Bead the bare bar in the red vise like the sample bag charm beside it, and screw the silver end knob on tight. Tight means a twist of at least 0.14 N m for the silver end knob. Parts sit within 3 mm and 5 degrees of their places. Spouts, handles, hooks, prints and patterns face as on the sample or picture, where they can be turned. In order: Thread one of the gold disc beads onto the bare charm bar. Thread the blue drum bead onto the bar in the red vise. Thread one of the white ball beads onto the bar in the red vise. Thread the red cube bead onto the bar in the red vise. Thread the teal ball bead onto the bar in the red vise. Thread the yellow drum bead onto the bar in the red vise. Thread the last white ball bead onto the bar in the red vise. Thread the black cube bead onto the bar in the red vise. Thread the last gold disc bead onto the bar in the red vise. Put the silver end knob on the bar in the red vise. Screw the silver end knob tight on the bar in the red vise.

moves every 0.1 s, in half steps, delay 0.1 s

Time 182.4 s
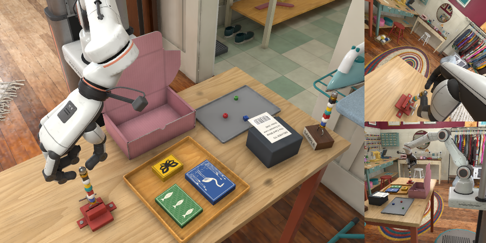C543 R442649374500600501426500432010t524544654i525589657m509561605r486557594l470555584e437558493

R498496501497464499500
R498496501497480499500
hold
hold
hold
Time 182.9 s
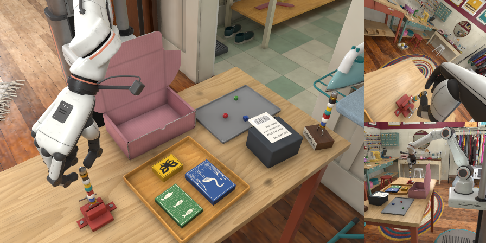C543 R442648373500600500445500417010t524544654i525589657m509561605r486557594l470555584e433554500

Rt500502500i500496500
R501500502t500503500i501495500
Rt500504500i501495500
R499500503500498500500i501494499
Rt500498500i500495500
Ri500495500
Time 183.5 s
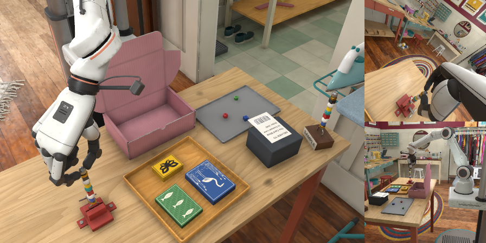C543 R442648373500600500445500416004t524547655i526583657m509562605r486557594l470555584e433554500

Ri500495500
Rt501508497i501494496m500500498r500500498l501500499
Rt502516494i503488492m500500496r500500496l501500496
Rt503522490i504483488m500500495r500500496
Rt502519492i503483490m500500495r500500496l501501496
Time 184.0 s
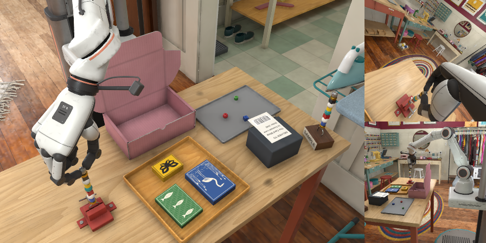C543 R442649373500600500445500416001t524548654i527579656m509562602r486557591l470556582e433554500

Rt502520492i503482490m500500495r500500496l501501496
Rm500500496r500500496
Rt503519491i497483490m500500496r500501496l500501497
R498496501500504500500m500500496r500501496l500501497
R497496503500516500500
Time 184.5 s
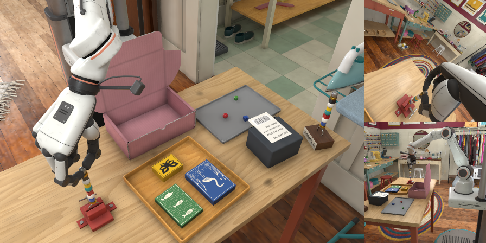C543 R443649373500600500445500416000t523550654i528579657m509562595r486558585l470557577e433554500

R495496504500530500500m500500496r499501496l500501497
R496496506500536500500
R498496505500536500500t506519491m500501497r499501497l500501498
R498498505502528499500
R496498506502520499500t507519491m500502498r500502498l500501499
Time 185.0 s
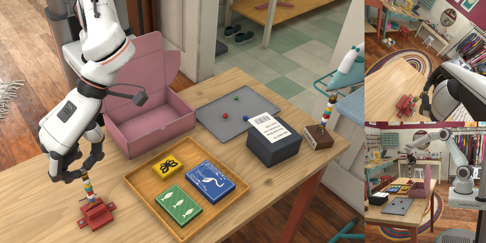C543 R443649373500600499425500434000t521550654i526579657m509562590r486559581l469559573e436557496

R496498506500514500500
R496498506500514500500
R498498505500514500500
R498498505500514500500
R498498505500514500500
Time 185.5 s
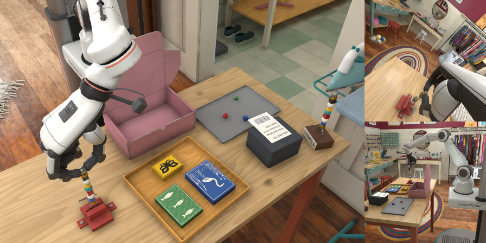C543 R442648373500600500417500444001t522549654i526579657m509564589r486560579l469560572e437559493

R499498504500514500500
R499498504500512500500
R499498504500514500500
R499498504500514500500
R499498504500514500500
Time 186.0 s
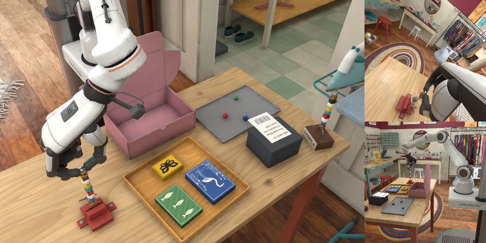C543 R442648374500600499411500454001t521550654i526579657m509564589r486560579l469560572e439561490

R499498504500514500500t509519491r500501500
R499498504500514500500
R499498503500514500500
R501498502500512500500
R501498502502512499500
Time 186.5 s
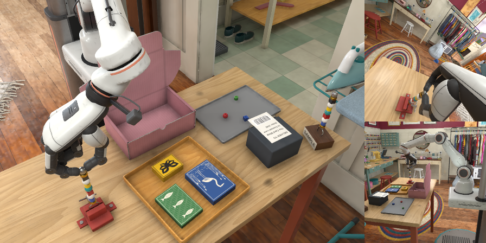C543 R442648374500600499406500465001t522549654i526579657m509564589r486561580l469560572e440563487

R501498502500514500500
R501498502500524500500
R501498502500534500500
R501498502500536500500
R501498502500538500500
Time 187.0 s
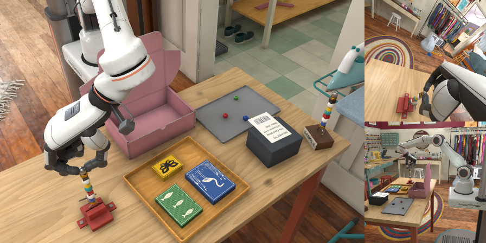C543 R442648374500600499401500486001t521550654i526579657m509564589r486561580l469560572e442568482

R501500502502538499500
R501500502502536499500
R500500500500522500500t510519490
R500500500
hold
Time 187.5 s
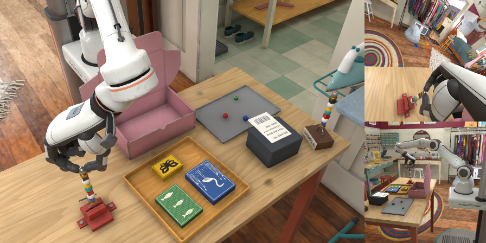C543 R443648374501600499401501513000t520550654i526579656m509564589r486561580l469560572e444578474

hold
R499498498t508515493i502487492
Rt503505498i501495498
Rt500499500i500501500
Rt500498500
Rt500498500i500501500
Rt500497500i500501499
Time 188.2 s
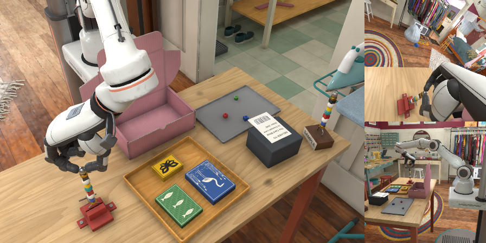C543 R443648374501600499401501513003t520548654i526581657m509564589r486561580l469560572e445579474

R499498503501490502500t501494501i499506500m500499503r500499502l500499502
R499498503501476502500t503493500i499509499m500499508r500498506l500500504
R498496501500456500500t503497501i499507500m500497511r500498505l500498505
R496496501500438500500t503501500i500503500m500498510r500498509l501497508
R496496501499426498500m500500508
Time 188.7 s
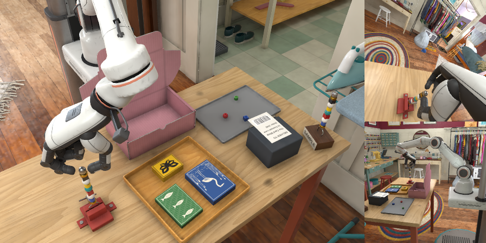C543 R442648374500600501401500488013t523542654i525590656m509561598r486559585l468558577e444573478

R498496501497420499500t501502500i500499500m500501505r500499507l501500504
R498496501497416499500r500500503l501500502
R498496501497416499500m500500502r500500503l501500502
R498496501497420499500
R500496500497428499500l500499502
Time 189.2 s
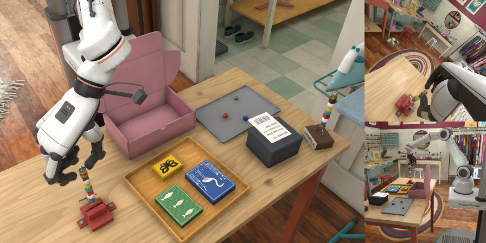C543 R442649373500600501437501423010t524544655i525589656m509562605r486557593l470556583e435556496

R498496501497446499500
R498496501497466497500
R498494501497482497500
Rl501500500
hold
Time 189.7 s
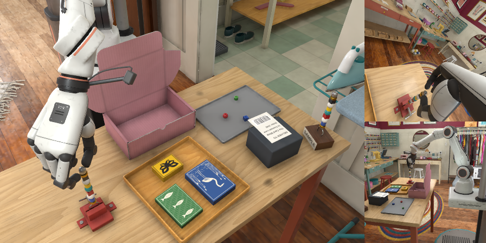C543 R442648373500600500469500405010t524544655i525589656m509561605r486557594l469555585e430552502

hold
R499500503t500505500i500495500
hold
Ri501495500
Rt500498500i501495500
Ri501495500
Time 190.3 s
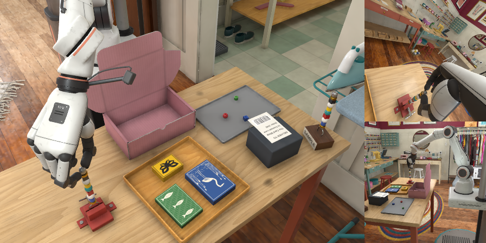C543 R442648373500600500469500405005t524547655i525585657m509561605r486558594l470555585e430552503

Ri500495500
Ri500498500
Rt501508497i501494496m500500498r500500498l500500498
Rt502516493i503487492m500500495r500500496l501500496
R501500502500502500500t503522490i504482489r500500496
R501498502500516500500t502519491m500500495r500500496l501501496
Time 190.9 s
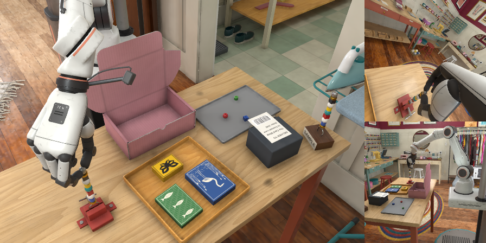C543 R442649373500600500469500405001t525548654i526580656m509562603r486557592l470555583e430552502

R499496503500530500500t503520491i504482490m500500495r500500496l501501496
R499496503500538500500t503519492r500500496
R499498504500538500500m500500496r499501496l500501497
R499498504501538502500m500500496r499501496l500501497
R499498504501538502500t505518492i503483490m500500496r499501496l500501497
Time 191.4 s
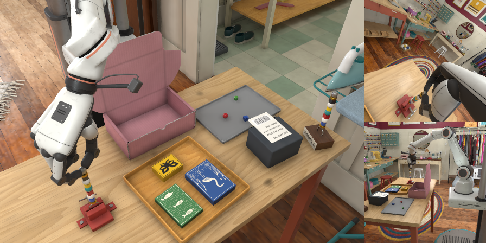C543 R442648373501600500445500416000t522549654i526579656m509562596r486557586l470557577e432554500

R499498504500538500500t506516493i503484491m500500496r500501496l500501497
R501498504500536500500t506517492i501484490m500501497r500501497l500501497
R503500501503522501500t506520490i496483489r500502498l500501498
R501500502t508520490i503483489m500502498r500502498l500501499
hold
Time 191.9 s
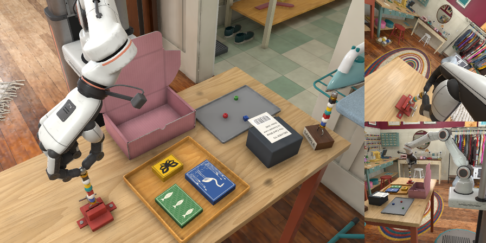C543 R442648374500600500422500438000t520549654i526579656m510563590r486559581l469558573e436558494

Rr499502499
R502500499500502500500
R502500499500514500500
R504500501500528500500
R504500501500536500500
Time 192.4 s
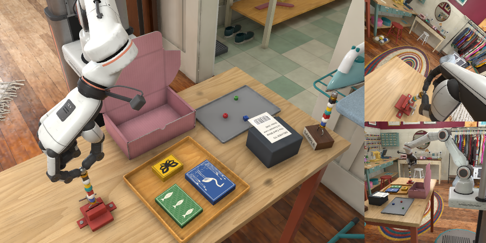C543 R442648374500600500419500442001t522549654i530578656m510564589r485561580l469559572e437558493

R504500501500538500500t509520490i500483489
R503500501500536500500
R501500502502536499500
R503500501502538499500t511520490i504483490
R503502501502536499500
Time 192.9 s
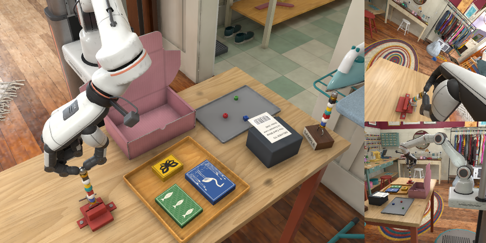C543 R442648374501600499404500473000t520550654i526579656m510564589r485561580l469559572e441565485

R503502501500528500500
R502502499501518502500
R502502499503514501500
R501502497502512499500
R501502497502512499500
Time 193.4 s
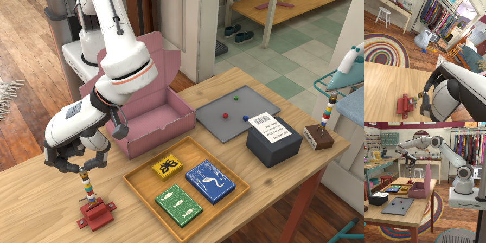C543 R442648375500600499400500496000t520550654i526579656m510564589r485561580l469559572e443572479

R502502499500512500500
R502502499500514500500
R502502499500514500500t512520490i503484491
R501502497502512499500
R501502497502512499500
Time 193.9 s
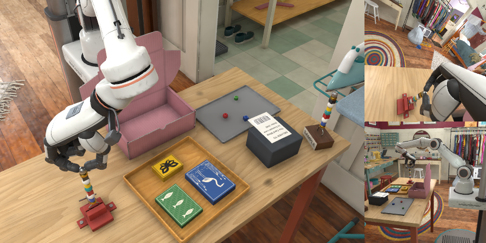C543 R443648375500600499400501508000t520550654i526579656m510564589r485561580l469559572e444576476

R501502497501512502500
R501502497501514502500
R499502498500524500500t513520489
R499502498502530499500
R499504498502520499500
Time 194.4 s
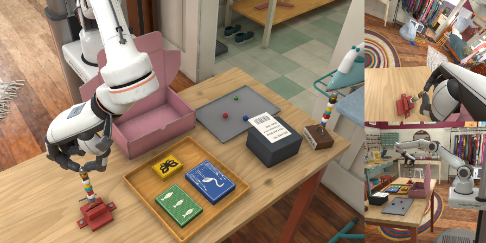C543 R443648375500600499403500523000t521550654i526579656m510564589r485561580l469559572e445583471

hold
R500500500500498500500t505518491i503482489
R500502500500500500500
hold
hold
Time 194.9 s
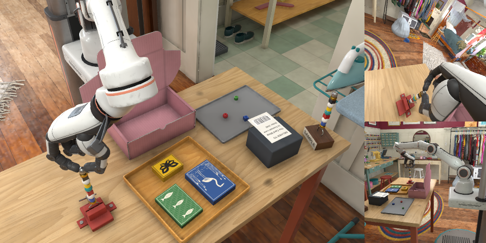C543 R443647375500600499405501531000t523551654i531580656m510564589r485561580l469559572e446587468

hold
hold
R496504495504496501500t503512494i496486492
Rt501503499i499497499
R497504497504496501500t501499500i501501500
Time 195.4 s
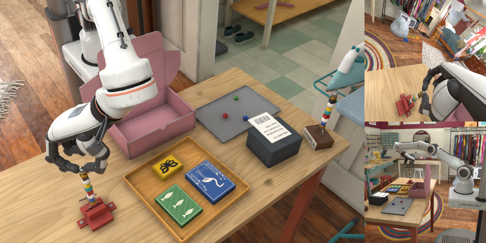C543 R443647374500600499405500531000t522551654i531579656m510564589r485561580l469559572e446588468

Rt502498500i504501500
Rt502497500i502502500
Rt501497500i501503500
R496498501500494500500t501494501i499508500m500499506r500497504l501498504
R496498501500486500500t502494501i495508500m500499508r501496505l500498504
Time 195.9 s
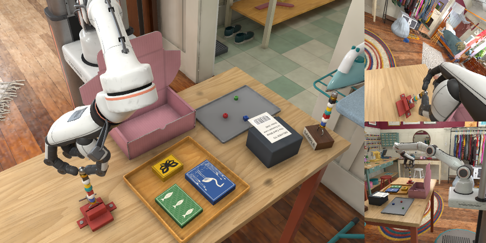C543 R443648374500600501405499530004t522547654i533582656m510564589r485561580l469559572e446590467

R499496503500468500500i494505500m499499508r500497510l501497508
R499496503500452500500t502500500m499500509l500499505
R499496503499440498500t501502500i497500500m499499508r500500506l501500505
R498498501497434499500m500499507r500500503l501500502
R498496501497426499500i498500500r500500503l501500502
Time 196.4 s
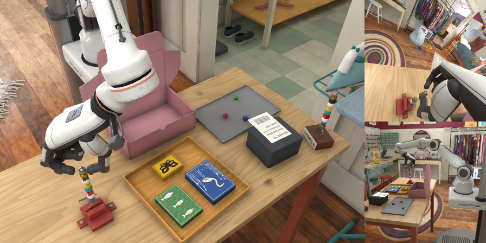C543 R442648374499600503400499496011t524543655i527589656m509562602r486557590l469556581e444575476

R500494500497420499500r500500503l500500502
R498496501497418499500r500500502l500500502
R498496501497416499500
R498496501497414499500l501499501
R498496501497420499500
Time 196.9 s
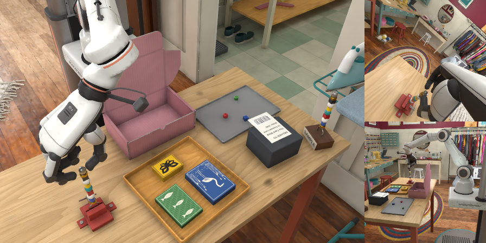C543 R442649373499600502429501430010t525544655i525589656m509561605r486557594l469556584e436557495

R498496501497428499500
R498496501497436497500
R497496499497448497500
R497496499497464499500
R497496499497478499500
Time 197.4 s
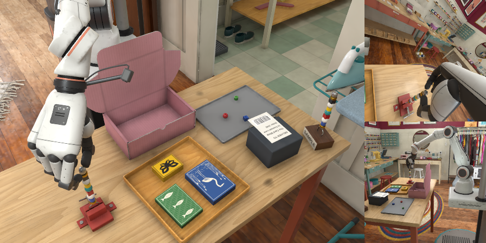C543 R442649373498600501485501401010t525544655i525589656m509561605r486557594l470555584e429552503

hold
R499496503499498498500
hold
R499498503
Rt500504500i500496500
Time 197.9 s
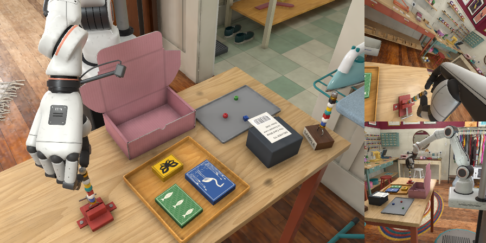C543 R442648373499600500495500400010t525544655i525589656m509561605r486557594l470555584e427552503

Rt500505500i501495500
R499500503
Rt500498500i501495500
Ri500495500
Ri500495500
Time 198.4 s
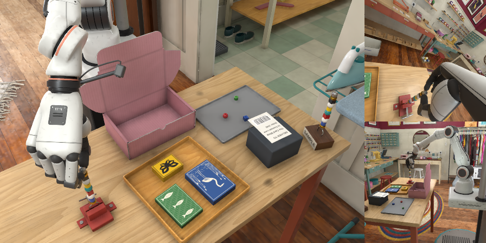C543 R442649373499600500495500400005t525546655i526583657m509561605r486557594l470555584e427552503

Ri500495500
Rt500506498i500496498m500500499r500500499
R499498503t501514494i502489493m500500496r500500496l500501497
Rt502521491i504483489m500500495l501501496
R499496503500502500500t503520491i504482489m500500495r500500496
R501496502500512500500t502520492i502482490m500500495r500500496l501501496
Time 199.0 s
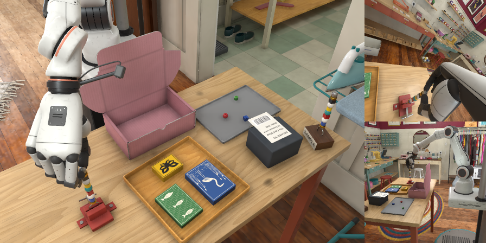C543 R442649373499600500495500400001t524548654i528579656m509561602r486557591l470556582e427552503

R501496502498520501500t502519491i499482490m500500496r500500496
R499498503500522500500t504520490m500500496r500501496l500501497
R497498503500522500500m500500496r500501496l500501497
R497498503500524500500
R497498503500524500500m500500496r500501496l500501497
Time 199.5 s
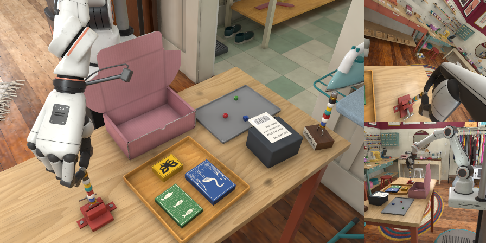C543 R442649373499600499479499402000t522548654i526579656m509562595r486558585l470558577e429552503

R497498503502524499500
R497498503503524501500m500501497r499501497l500501497
R499498503501524502500
R499498503500522500500t507520490i504483490m500502498r499502498
R499498503500522500500
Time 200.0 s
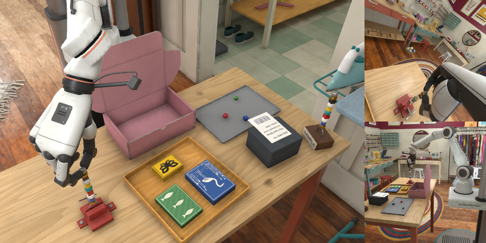C543 R442649373499600500457499410000t521549654i526578656m509562590r486559581l469559573e431553501

R499498503500522500500
R501498502500516500500
R503498501502510499500
R503498501502508499500
R501498502500508500500
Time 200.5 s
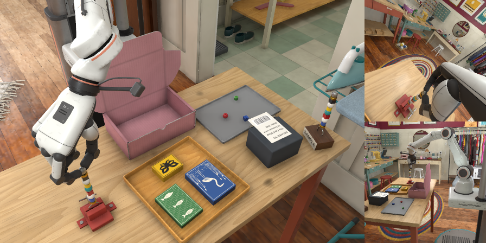C543 R442649373499600500443500418001t521549654i526578656m509564589r485560580l469559572e433554499

R501498502501508502500t508521490i503484491r500501499
R503498501501508502500
R503498501500508500500
R504498499500508500500t508520490i496483490
R504498499500506500500
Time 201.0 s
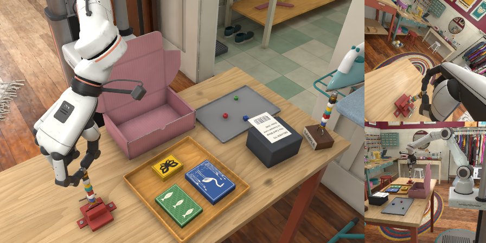C543 R441649374499600500437499422000t522549654i535577656m509564589r486561579l469559572e434555498

R504498499500506500500t509520489
R502498499502508499500
R503498501502506499500
R503498501500504500500t511521489i500483490
hold
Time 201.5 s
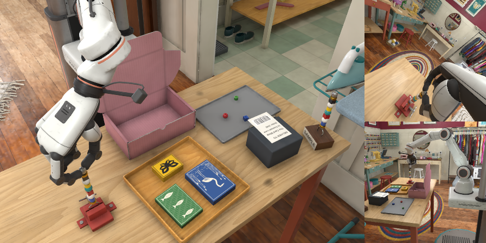C543 R442649374499600500432500426000t521549654i530578656m509564589r486561579l469559572e435556497

hold
Ri502484491
R499498503500500500500
hold
hold
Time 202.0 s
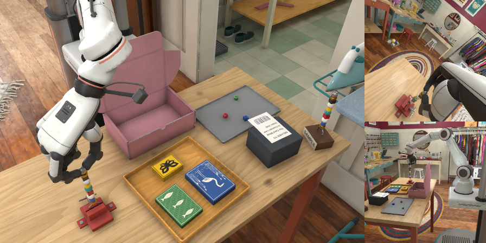C543 R442649374499600500432499427001t523549654i526579656m509564589r486561579l469559572e435556497

hold
hold
R502498499499508498500
R502498499499516498500
R502498499501520497500
R502498499502520499500
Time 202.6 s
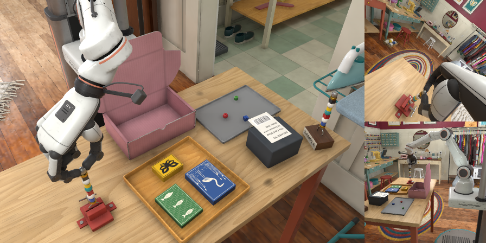C543 R442649374500600499428499431001t524549654i526578656m509564589r486561579l469559572e435556496

R502498499500520500500
R502498499500518500500
R502498499500518500500
R502498499501518502500
R504498499501512502500
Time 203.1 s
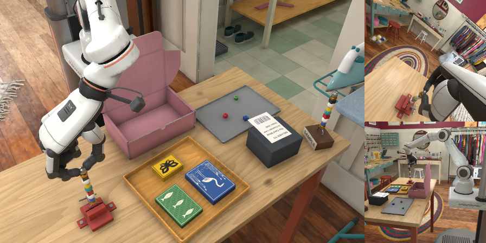C543 R442649374501600499417500444001t523549654i526578656m509564589r486561579l469559572e437559493

R503498497
hold
Rt510521489
R503498497502502499500
R501498497502506499500
R502498499500512500500
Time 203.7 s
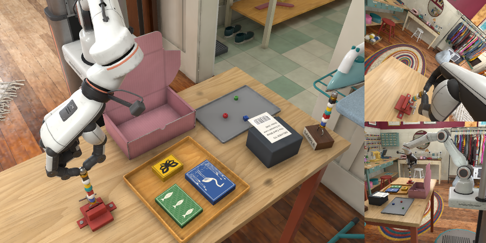C543 R442649374500600500414500449001t524549654i526579656m509564589r486561579l469559572e438560491

R502498499500516500500
R502498499500516500500
R500498500500516500500
R500498500502516499500
hold
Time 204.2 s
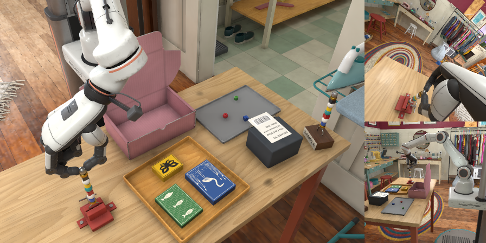C543 R442649375500600499408500460001t525549653i526578656m509564589r486561579l469559572e439562489

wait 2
Rt504511496i501492496
R499498498t500499500i500499500
Ri500501500
Rt501498500i500501500
Rt501499499i500502499
